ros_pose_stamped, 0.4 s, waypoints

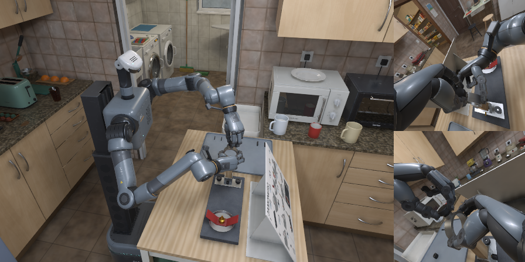R 590 -206 220, 6 95 -31, 100 -6 0, 61, tips 17 7 124, 27 85 125, 6 85 125, -14 43 57. L 588 -199 280, 0 1 -100, -52 85 1, 20, tips 17 -29 123, 25 -66 124, 6 -66 124, -13 -41 62. Base. Camera 551 -1179 1005, -10 82 -56, 99 12 0
right_pose: {position: {x: 0.5898, y: -0.2056, z: 0.2198}, orientation: {x: -0.590, y: -0.554, z: -0.429, w: 0.401}}
right_gripper: {position: 0.0613}
right_thumb: {thumb_x: 0.0171, thumb_y: 0.0071, thumb_z: 0.1240}
right_index: {index_x: 0.0270, index_y: 0.0846, index_z: 0.1247}
right_middle: {middle_x: 0.0056, middle_y: 0.0852, middle_z: 0.1247}
right_ring: {ring_x: -0.0136, ring_y: 0.0429, ring_z: 0.0567}
left_pose: {position: {x: 0.5882, y: -0.1992, z: 0.2799}, orientation: {x: 0.273, y: -0.962, z: -0.006, w: 0.000}}
left_gripper: {position: 0.0204}
left_thumb: {thumb_x: 0.0173, thumb_y: -0.0290, thumb_z: 0.1231}
left_index: {index_x: 0.0253, index_y: -0.0660, index_z: 0.1241}
left_middle: {middle_x: 0.0056, middle_y: -0.0658, middle_z: 0.1240}
left_ring: {ring_x: -0.0132, ring_y: -0.0405, ring_z: 0.0619}
base: {forward: 0.0000, left: 0.0000, turn_left: 0.000}

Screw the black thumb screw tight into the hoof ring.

right_pose: {position: {x: 0.5900, y: -0.2051, z: 0.2196}, orientation: {x: -0.590, y: -0.554, z: -0.428, w: 0.401}}
right_gripper: {position: 0.0465}
right_thumb: {thumb_x: 0.0203, thumb_y: 0.0422, thumb_z: 0.1179}
right_index: {index_x: 0.0260, index_y: 0.0657, index_z: 0.1227}
right_middle: {middle_x: 0.0046, middle_y: 0.0683, middle_z: 0.1216}
right_ring: {ring_x: -0.0135, ring_y: 0.0430, ring_z: 0.0567}
left_pose: {position: {x: 0.5888, y: -0.1986, z: 0.2801}, orientation: {x: 0.192, y: -0.981, z: -0.005, w: 0.002}}
left_gripper: {position: 0.0263}
left_thumb: {thumb_x: 0.0179, thumb_y: -0.0254, thumb_z: 0.1234}
left_index: {index_x: 0.0254, index_y: -0.0693, index_z: 0.1243}
left_middle: {middle_x: 0.0056, middle_y: -0.0686, middle_z: 0.1237}
left_ring: {ring_x: -0.0132, ring_y: -0.0405, ring_z: 0.0634}
